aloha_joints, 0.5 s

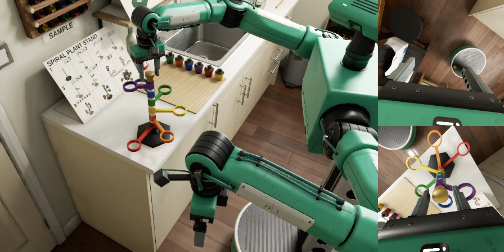R joints 106 5 -92 54 -77 99 -82, 714 -2 311, 0 0 -100, 75 66 0, 50. L joints 6 108 9 104 111 -100 17, 436 547 335, 0 0 -100, 0 -100 0, 110. Torso joints 700. Base. Camera 415 933 979, 11 -72 -69, -98 -18 3
[0.099, 1.876, 0.165, 1.819, 1.936, -1.742, 0.292, 1.00, 1.849, 0.093, -1.605, 0.935, -1.341, 1.724, -1.439, 0.45, 0.700, 0.000, 0.000, 0.000]

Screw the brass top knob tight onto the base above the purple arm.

[0.097, 1.876, 0.166, 1.817, 1.935, -1.741, 0.290, 1.00, 1.848, 0.092, -1.606, 0.931, -1.339, 1.723, -1.410, 0.21, 0.700, 0.000, 0.000, 0.000]
